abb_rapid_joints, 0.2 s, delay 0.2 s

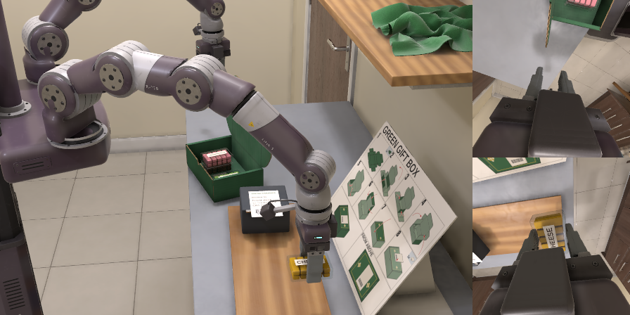R joints 47 66 14 49 0 51 -30, 430 -588 987, 0 0 -100, -30 -95 0, 56. L joints 4 45 9 79 1 48 -95, 543 215 1091, -1 -1 -100, -100 1 1, 34. Torso joints 871. Base. Camera -74 -1398 1768, 34 80 -49, 92 -40 -2
T_ROB_R: MoveAbsJ [47.3,66.0,13.5,49.0,0.1,51.3,-29.7], vmax, fine, tool0;
T_ROB_R: g_MoveTo 55.7;
T_ROB_L: MoveAbsJ [3.6,44.7,9.2,78.7,0.8,47.8,-94.8], vmax, fine, tool0;
T_ROB_L: g_MoveTo 33.8;
Set_torso [871.3];
Set_base [0.0,0.0,0.0];

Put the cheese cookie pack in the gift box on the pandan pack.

T_ROB_R: MoveAbsJ [42.1,56.4,20.2,59.7,0.0,43.6,-27.1], vmax, fine, tool0;
T_ROB_R: g_MoveTo 53.0;
T_ROB_L: MoveAbsJ [3.7,44.8,9.2,78.7,0.9,47.8,-95.0], vmax, fine, tool0;
Set_base [0.0,-0.1,0.0];
